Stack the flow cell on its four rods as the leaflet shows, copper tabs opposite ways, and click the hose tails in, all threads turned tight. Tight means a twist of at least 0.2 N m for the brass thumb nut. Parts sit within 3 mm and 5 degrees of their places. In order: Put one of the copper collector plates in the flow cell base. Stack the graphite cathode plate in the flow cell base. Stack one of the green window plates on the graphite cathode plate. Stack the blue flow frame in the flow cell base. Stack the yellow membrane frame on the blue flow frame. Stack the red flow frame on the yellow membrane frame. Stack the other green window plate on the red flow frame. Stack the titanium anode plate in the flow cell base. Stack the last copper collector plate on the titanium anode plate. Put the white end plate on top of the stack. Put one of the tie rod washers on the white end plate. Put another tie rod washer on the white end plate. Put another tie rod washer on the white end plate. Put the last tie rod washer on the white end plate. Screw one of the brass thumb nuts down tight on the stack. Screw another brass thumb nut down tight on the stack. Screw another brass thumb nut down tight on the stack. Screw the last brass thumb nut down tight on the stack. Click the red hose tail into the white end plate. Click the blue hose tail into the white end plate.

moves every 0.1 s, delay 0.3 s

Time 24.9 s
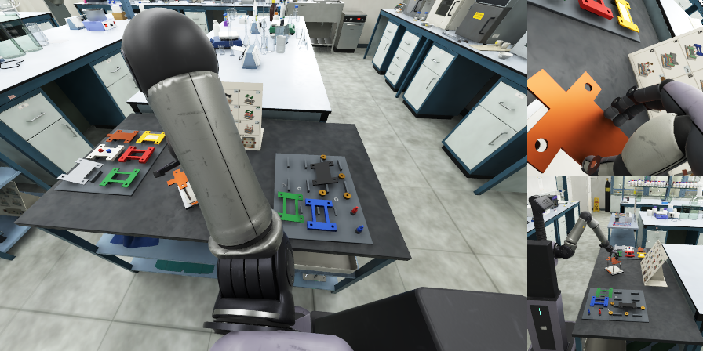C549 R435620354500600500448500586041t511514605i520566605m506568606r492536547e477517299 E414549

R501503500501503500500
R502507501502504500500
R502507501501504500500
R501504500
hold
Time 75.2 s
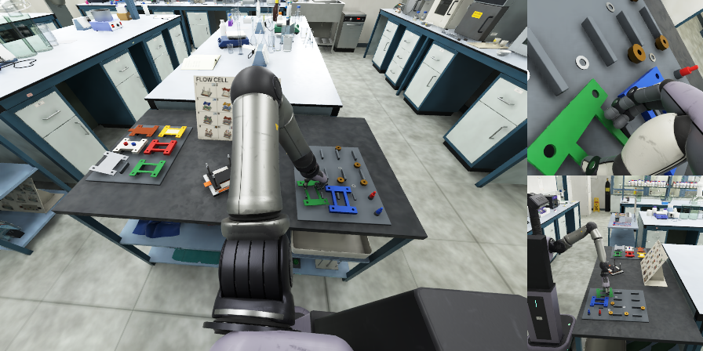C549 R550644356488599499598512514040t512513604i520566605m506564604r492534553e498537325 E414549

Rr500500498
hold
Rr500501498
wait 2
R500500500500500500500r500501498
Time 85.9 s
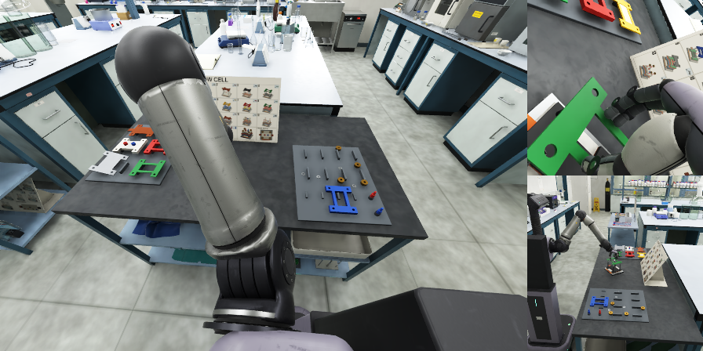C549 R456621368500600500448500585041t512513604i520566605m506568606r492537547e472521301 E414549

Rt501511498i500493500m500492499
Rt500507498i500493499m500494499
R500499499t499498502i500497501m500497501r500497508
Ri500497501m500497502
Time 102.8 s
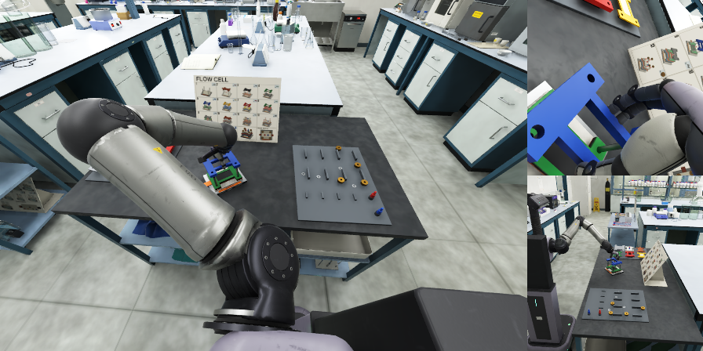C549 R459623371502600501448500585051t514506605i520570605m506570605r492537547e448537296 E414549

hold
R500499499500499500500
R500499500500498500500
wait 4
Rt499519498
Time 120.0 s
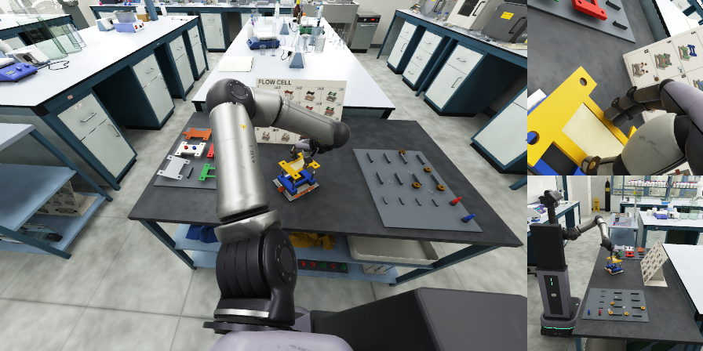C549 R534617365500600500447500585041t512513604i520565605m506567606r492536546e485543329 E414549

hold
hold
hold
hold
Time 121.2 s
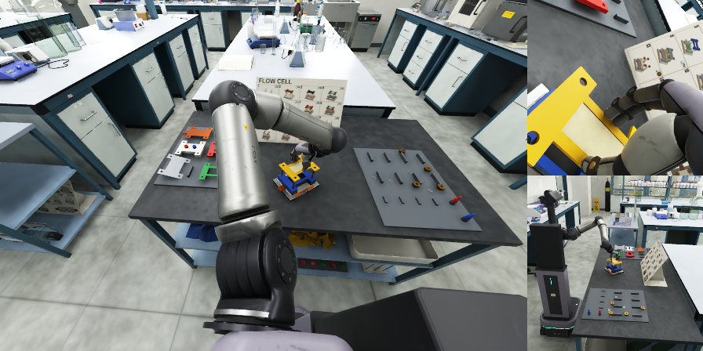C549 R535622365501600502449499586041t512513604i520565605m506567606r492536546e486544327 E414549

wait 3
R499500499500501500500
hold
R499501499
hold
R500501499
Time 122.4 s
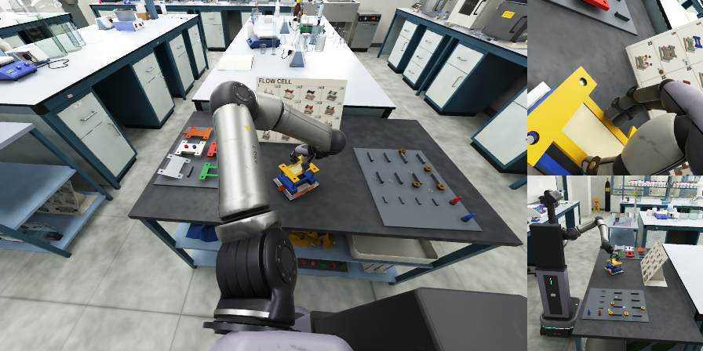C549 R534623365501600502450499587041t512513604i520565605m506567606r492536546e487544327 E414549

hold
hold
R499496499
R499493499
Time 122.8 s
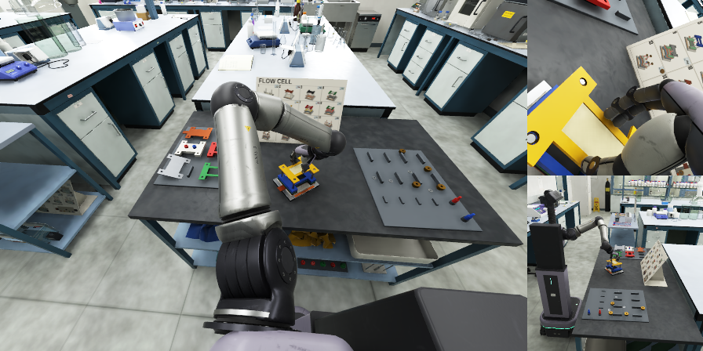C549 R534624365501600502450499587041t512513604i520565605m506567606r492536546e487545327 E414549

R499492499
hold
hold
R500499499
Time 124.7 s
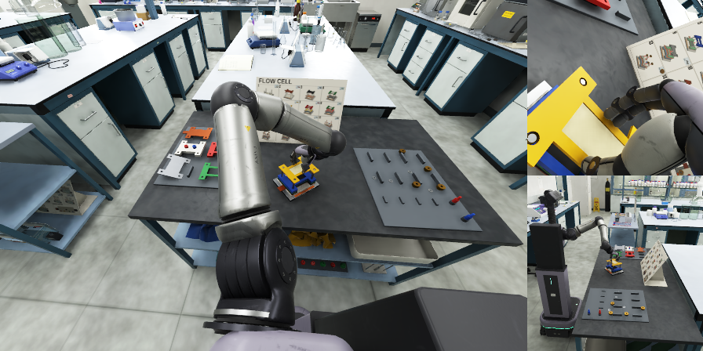C549 R535624365501600502450499587041t512513604i520565605m506567606r492536546e487545327 E414549

R499517499
R500518499
R500517499
R499516499
R499515499
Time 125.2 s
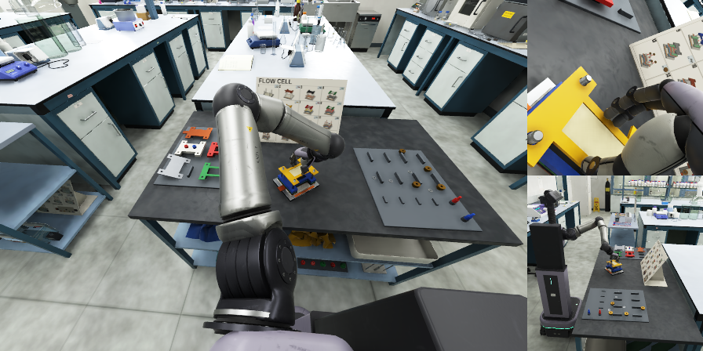C549 R534627365501600502450499587041t512513604i520565605m506567606r492536546e488546328 E414549

R499512499
R499508499
R500505499
hold
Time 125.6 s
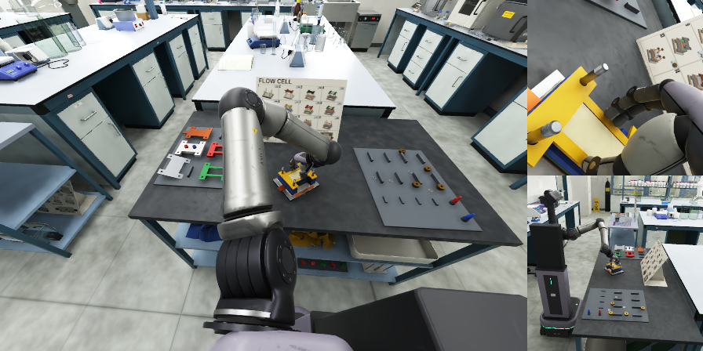C549 R534633365501600502450499587041t512513604i520565605m506567606r492536546e490548329 E414549

R499501499m499493498
R499500499t501508499i499498500m499496499r500499502
Rt501499500i500504500m499502499r500499504
Rt500493500i500508500m500506500r500498508
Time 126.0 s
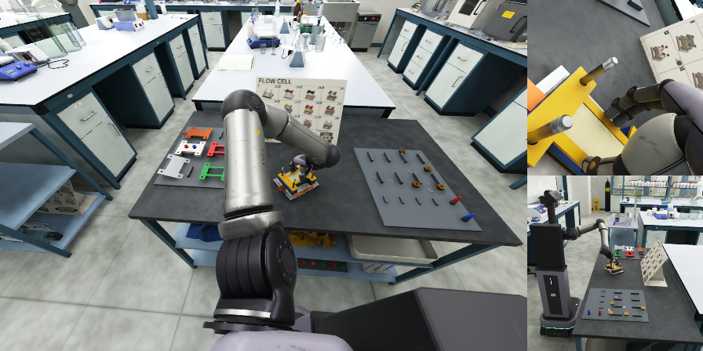C549 R535636365501600502450499587041t512513604i520565605m506567606r492536546e491549330 E414549

Rt500492500i500509500m500506500
Rt500491500i500506500
Ri500502500r500500502
Rt500498500
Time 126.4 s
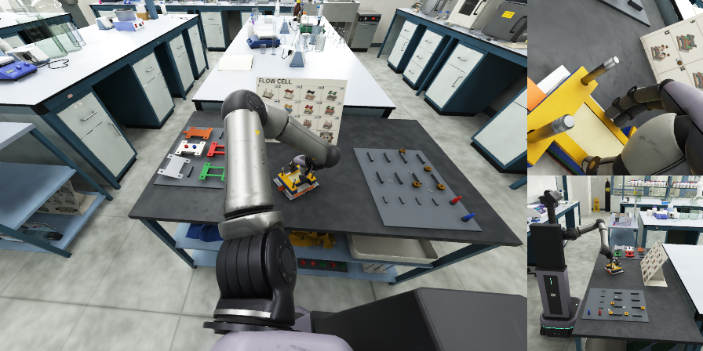C549 R535636365501600502450499587044t513512604i520568605m505569605r492535550e491549330 E414549

Rt500501500r500500501
Rt500501500
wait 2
R499482500t500496500i500504500m500505500
R496466501500501500500
R484457507500503500500m500504500
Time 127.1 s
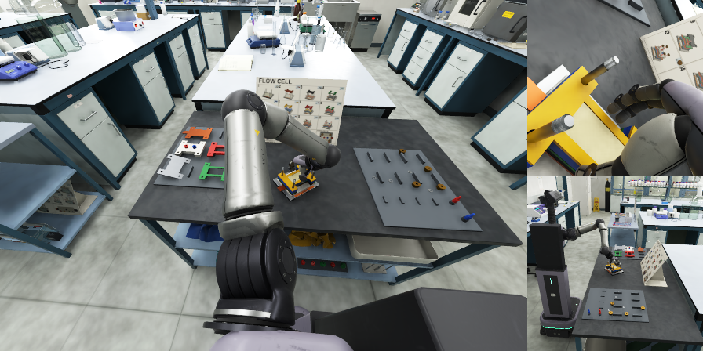C549 R535636365501600502450499587057t512505604i520574605m505574605r492534555e491549330 E414549

R470459515500506500500
R454472524500509500500
R444485530500511500500
R439494532500512500500
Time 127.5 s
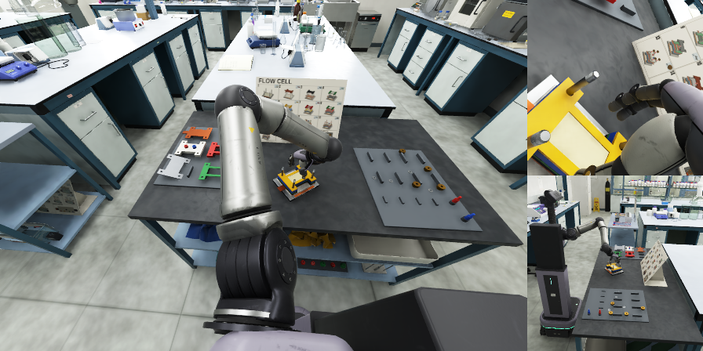C549 R533628366501600502451499587064t512501604i520577605m505578605r492534555e487545328 E414549

R437498533500512500500
R437499534500513501500
R436500534500513501500
R436501534501513500500
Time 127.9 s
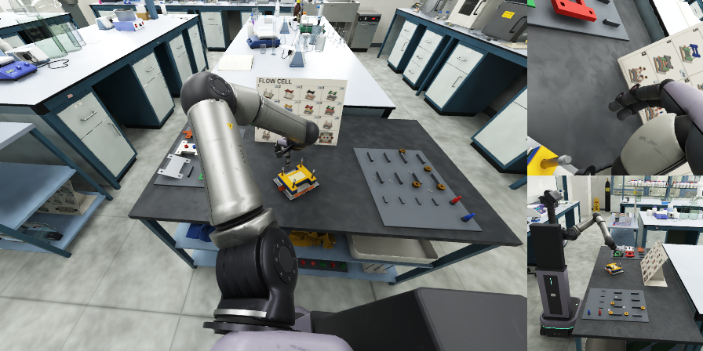C549 R517621375501600501462499592065t512501604i520578605m505578605r492534555e476538320 E414549

R436502534501512500500e474511491
R437502533501512500500e475517494
R437502533500512501500e475523496
R437502534500513501500e473531496
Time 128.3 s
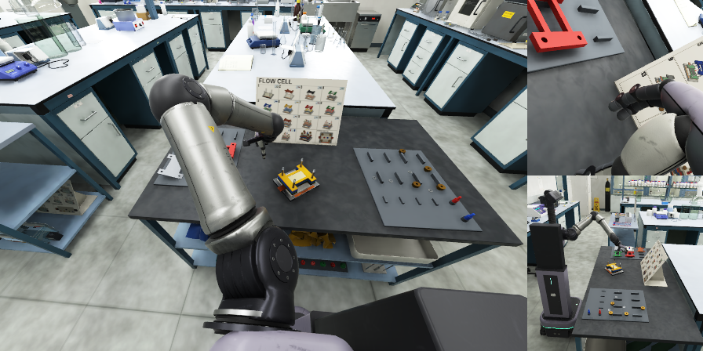C549 R496621387501600500476500597065t512501604i520578605m505578605r492534555e466537315 E414549

R437501534501513501500e472541499
R438502534501513501500e474550501
R441505531501512501500e481554504
R454513523500510501500
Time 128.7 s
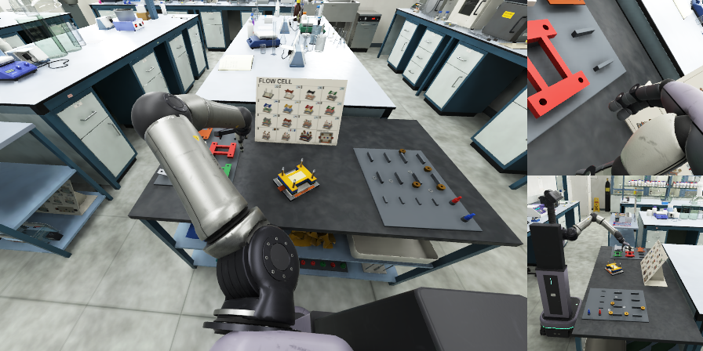C549 R475622398501600500490500599065t512501604i520578605m505578605r492534555e458544313 E414549

R470519515
R485515507501504501500
hold
R498502500
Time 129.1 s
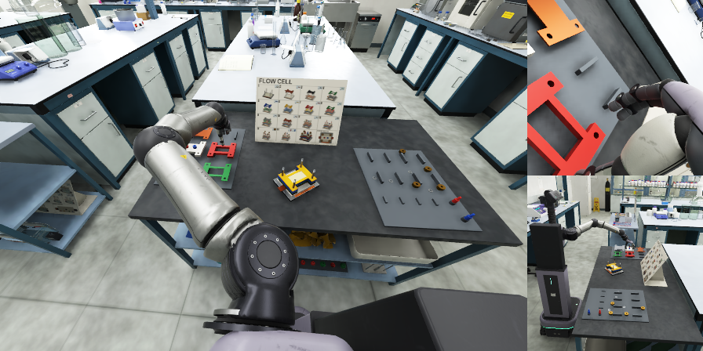C549 R456624409501600500503500600065t512501604i520578605m505578605r492534555e451561313 E414549

hold
hold
R501499499
R501504499
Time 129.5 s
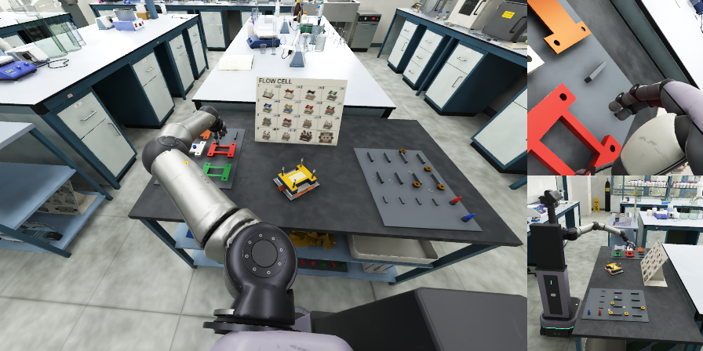C549 R451628411500600500506500600065t512501604i520578605m505578605r492534555e450566315 E414549

R501512498499499500500
R501520498
R501523498
R501524498
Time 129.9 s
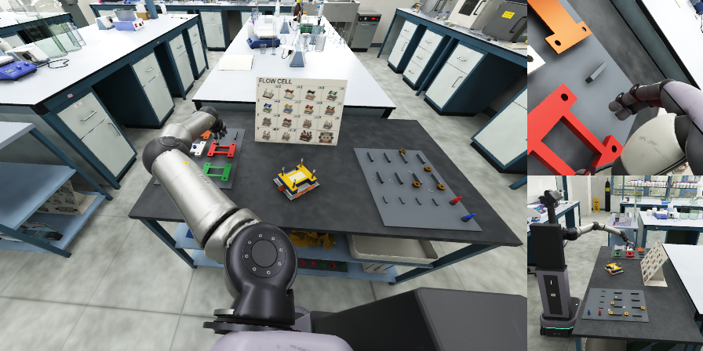C549 R451629411500600500506500600065t512501604i520578605m505578605r492534555e450567315 E414549

R501523498
R501518499
R500511499
hold
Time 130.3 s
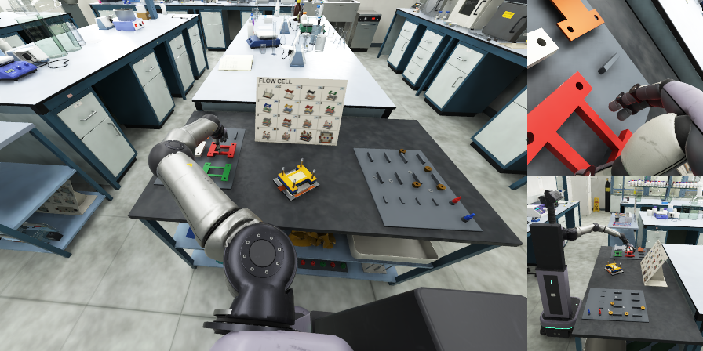C549 R452637410500600499506501600065t512501604i520578605m505578605r492534555e451570316 E414549

hold
hold
Rt500504500i500496500m500496500
Rt500505500i500495500m500495500
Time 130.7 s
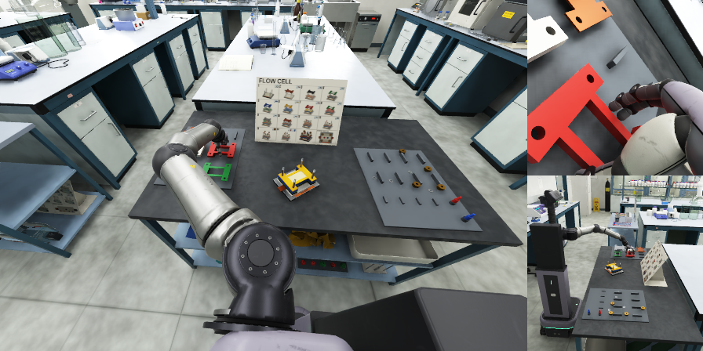C549 R452641410500600499506501600065t512501604i520578605m505578605r492534555e452573317 E414549

Rt500505500i500495500
Rt500505500i500495500m500495500
Rt500505500i500495500m500495500
Rt501500500i500499500m500495500
Rt500503500i500498500m500499500
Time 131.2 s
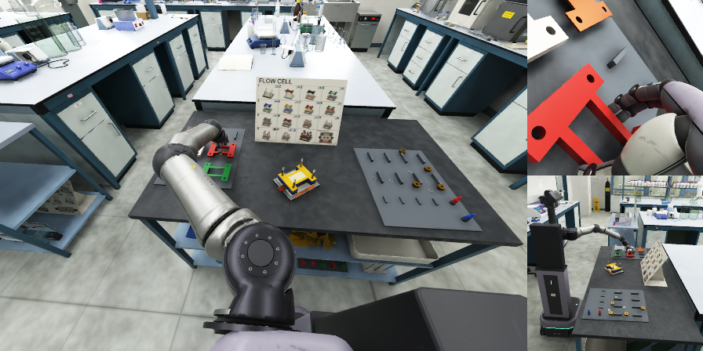C549 R452641410500600499506501600056t512505604i520573605m505574605r492534555e452573317 E414549

Rt501511500i500495500m500496499r500500498
Rt501519499i499492500m500493499
Rt501521498i499491499m500492498r500500497
Ri499490499m500491498
Rr500500498
Rr500500498
Rr500500498
hold
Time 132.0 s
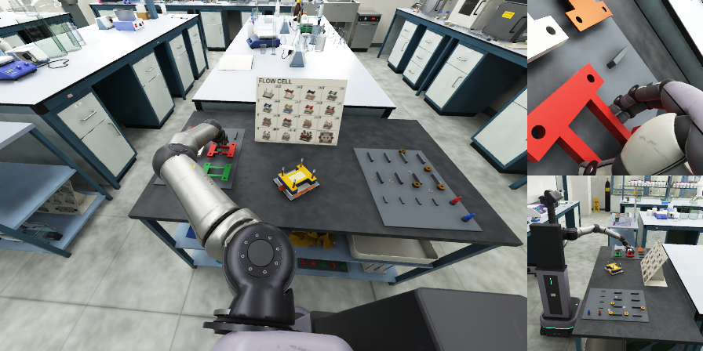C549 R452641410500600499506501600051t513507605i520571605m506571605r492534552e452573317 E414549

Rr500500498
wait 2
R501489499r500501498
R503479498
R509473494500499500500e496482495
R517473489500497500500e498473495
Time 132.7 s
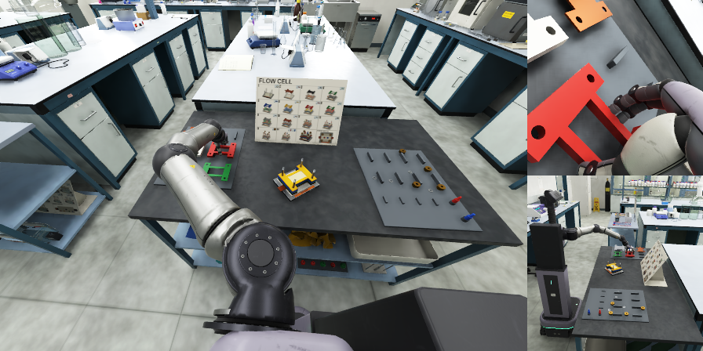C549 R452641410500600499506501600051t513507605i520571605m506571605r492534549e452573317 E414549

R530476482500494500500r500501499e504459495
R543478476500491500500e514448499
R551480470500489500500e522443499
R555482467500488500500e528447500
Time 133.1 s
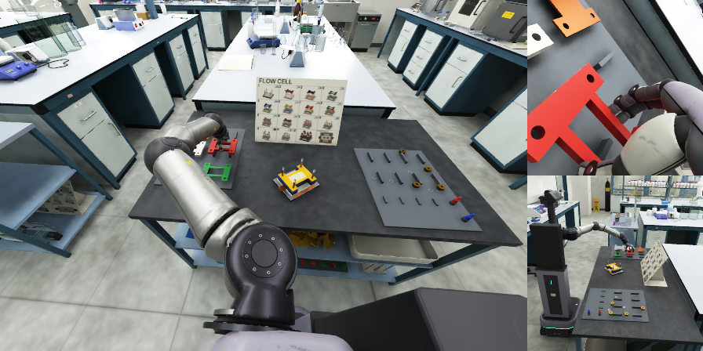C549 R455634409500600499504501600051t513507605i520571605m506571605r492535548e451567315 E414549

R556482467500488499500e529455500
R557482467500487499500e527464499
R557481467500487499500
R556481467500487499500
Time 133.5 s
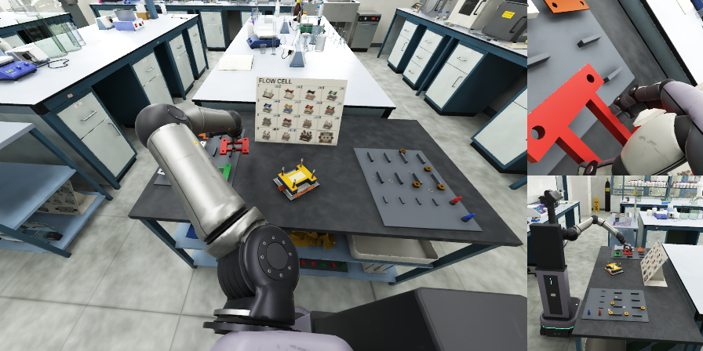C549 R471627400499600500492500600051t513507605i520571605m506571605r492536547e457549314 E414549

R556482467500488499500
R556483468500488500500
R557487467500488500500
R557491467500488500500
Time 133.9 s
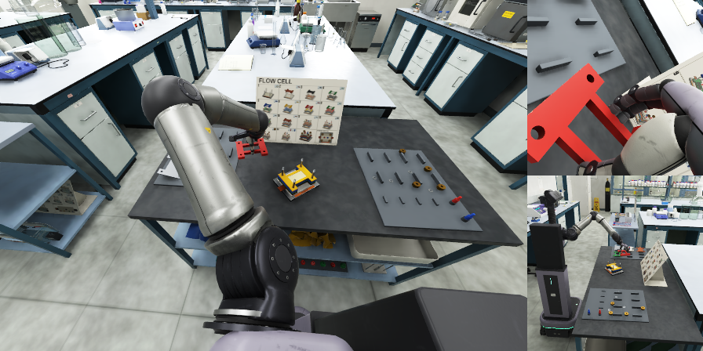C549 R490621389500600500477500597051t513507605i520571605m506571605r492536547e465537314 E414549

R558495467500488500500e528502515
R558498467500488500500
R557500467499488500500t500520498
R553501469499488500500
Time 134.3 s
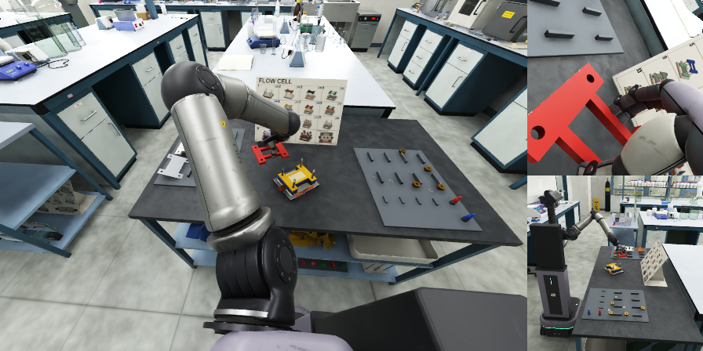C549 R509617379500600501464499593051t513507605i520571605m506571605r492536547e474533315 E414549

R543506474500490500500e525519519
R531510481500493499500e516524518
R517509489500496499500e508520513
hold
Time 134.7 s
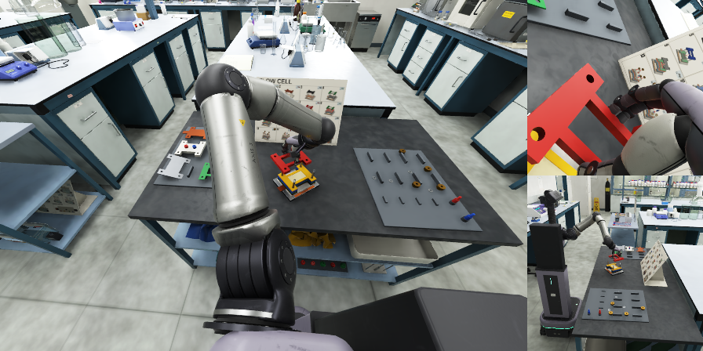C549 R528617368499600500451499587051t512507605i520571605m506571605r492536547e484535321 E414549

R502501497
hold
hold
hold
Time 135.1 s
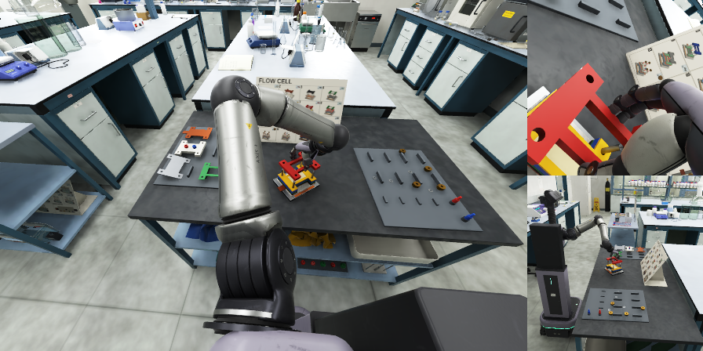C549 R534620365500600500447500585051t512507605i520571605m506571605r492536547e488541326 E414549

R499504500499501500500
R499508500498501500500
R499508500
R499504500499501500500
hold
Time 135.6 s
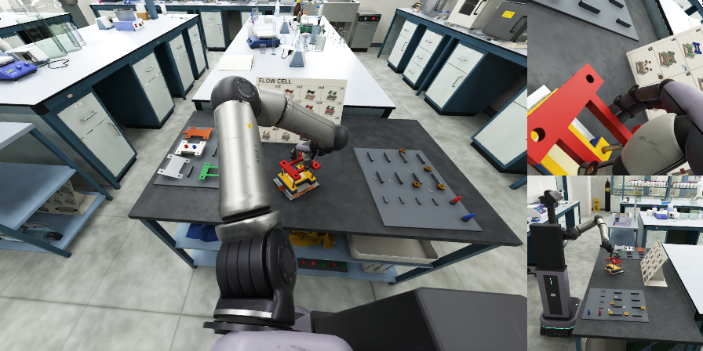C549 R535620365500600500447500585051t512507605i520571605m506571605r492536547e488542326 E414549

R499499499
hold
Rt502520498m499491499
hold
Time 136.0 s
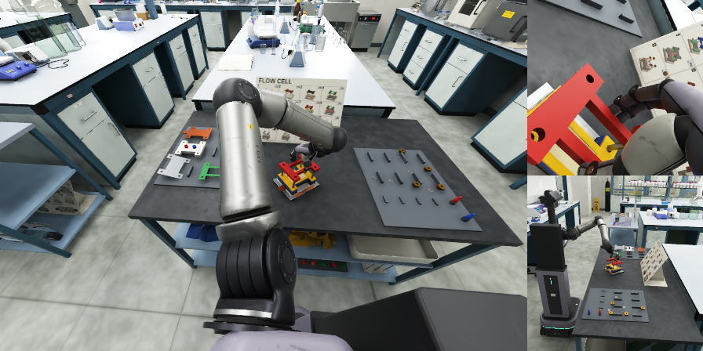C549 R535623365500600498448501585051t512507605i520571605m506571605r492536547e488543327 E414549

hold
hold
hold
R499500499
R499501499
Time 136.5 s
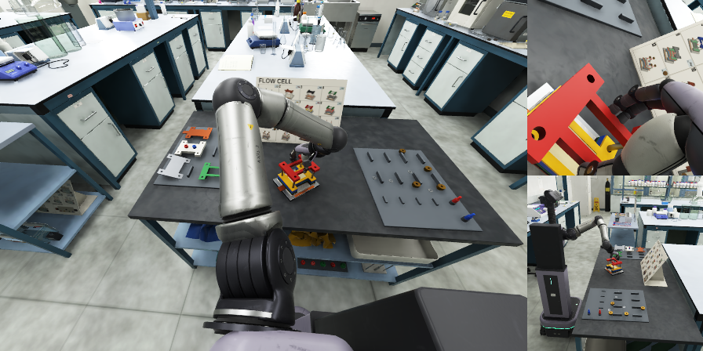C549 R534623365500600498448501586051t512507605i520571605m505571605r492536547e488543326 E414549

R499502499
hold
R500501499
R500501499
hold
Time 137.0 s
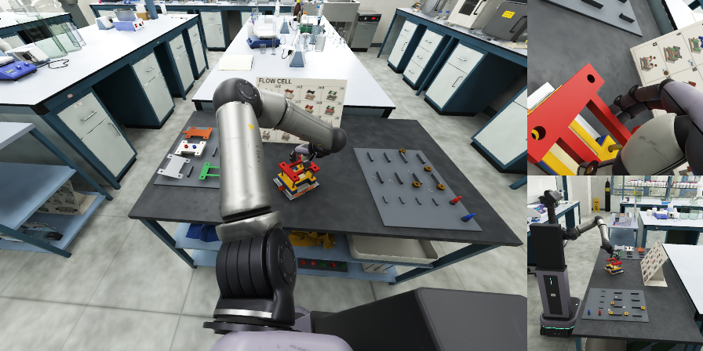C549 R534623365500600498448501586051t512507605i520571605m505571605r492536547e488543327 E414549

R499500499
hold
hold
R499506499
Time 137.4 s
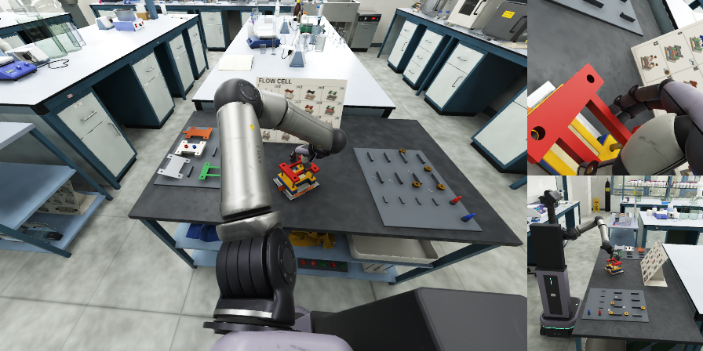C549 R535624365500600498448501586051t512507605i520571605m505571605r492536547e489543327 E414549

R499513499500499500500
R499519499
R499521499501499499500
R499519499
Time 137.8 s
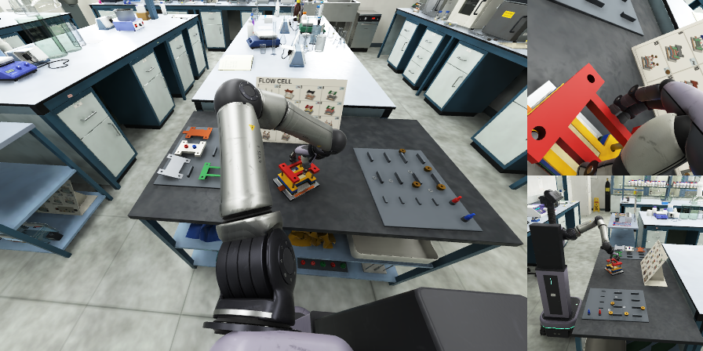C549 R534625365500600499448501585051t512507605i520571605m505571605r492536547e489543327 E414549

R499516499
R499511498
R500507499
R500503499
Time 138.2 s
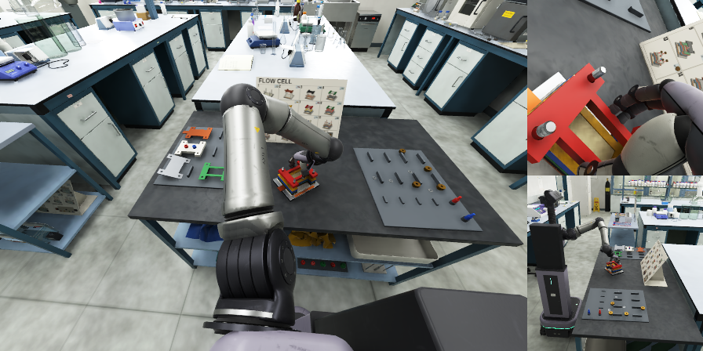C549 R534632365501600499447501585051t512507605i520571605m505571605r492536547e491546328 E414549

Rt501515499i500493500m500493499
R499500499t500505500i500498500m500498500
Rt500499500i500501500m500501500
Rt500498500i500502500m500502500
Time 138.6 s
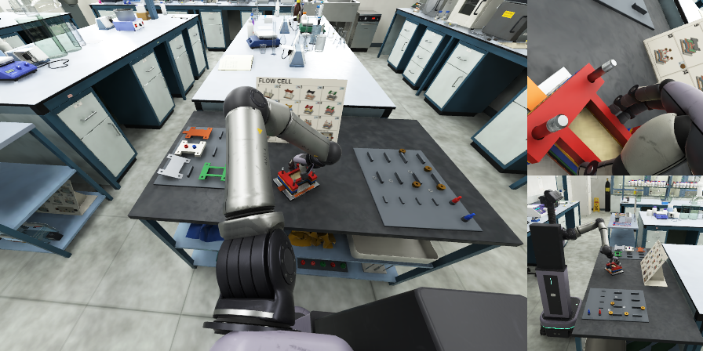C549 R534635365501600499447501585051t512507605i520571605m505571605r492536547e492548329 E414549

Rt500497500i500503500m500503500
Rt500496500i500504500m500504500
Rt500496500i500505500m500505500r500499504
Rr500498505
Ri500502500r500498507
R500497499
R499495499r500500504
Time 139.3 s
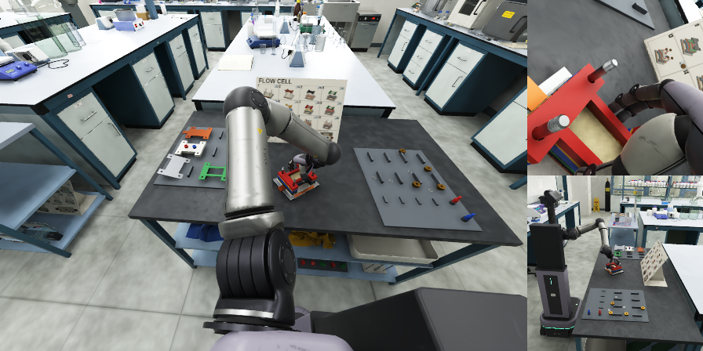C549 R534635365501600499447501585061t512502605i520576605m505576605r492536547e492548329 E414549

R499493499
R499493499
R500494499
hold
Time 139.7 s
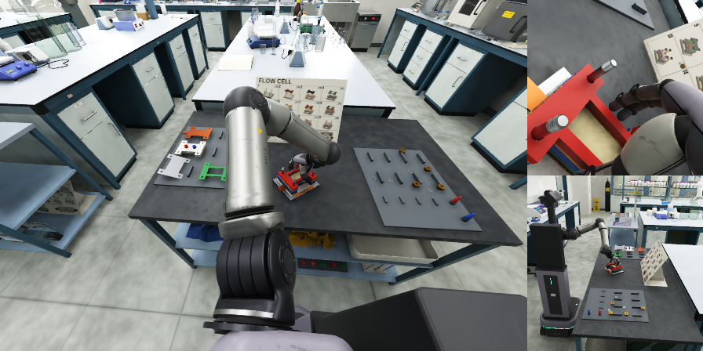C549 R534635365501600499447501585064t512501605i520578605m505578605r492534554e492547329 E414549

hold
hold
R497483500t500503500i500495500m500496500
R493468500m500495500
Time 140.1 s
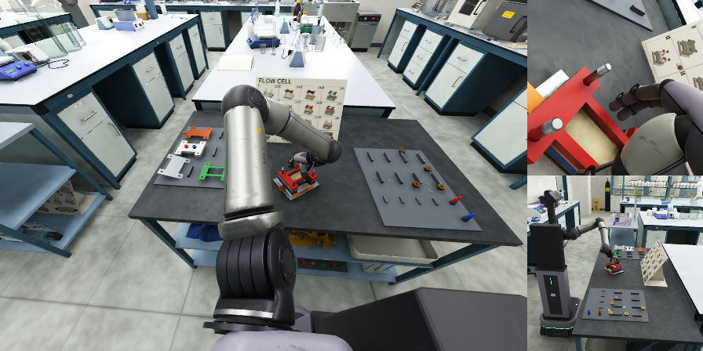C549 R535633365501600499447501585065t512501605i520578605m505578605r492534555e491547329 E414549

R475463502500504500500t500503500i500495500
R456470505500509500500t500503500m500497500
R439482507500513500500t500503500
R432491508500515500500t500501500i500499500
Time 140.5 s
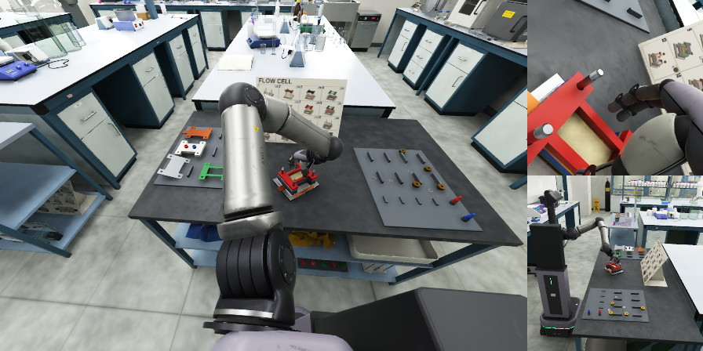C549 R534629365501600499447501585060t512502605i520574605m505575605r492534555e490545327 E414549

R429496508500515500500t501507500i500495500m500496499r500500499
R428499509500515500500t500501500i500499500m500499500r500499500
R428501509500515500500t501508500i500496500m500496500r500500499
R428503509501515500500t500499500i500502500m500502500r500500501
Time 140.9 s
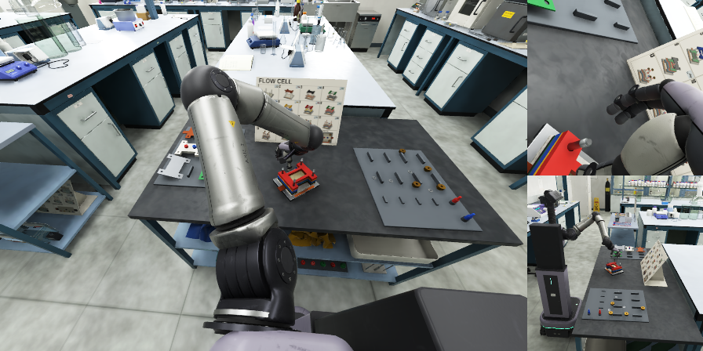C549 R517621367501600499458501591055t512505605i520572605m505572605r492534555e477535318 E414549

R429505508501515500500
R429505508501515500500
R429506508501515501500
R430506508500514501500
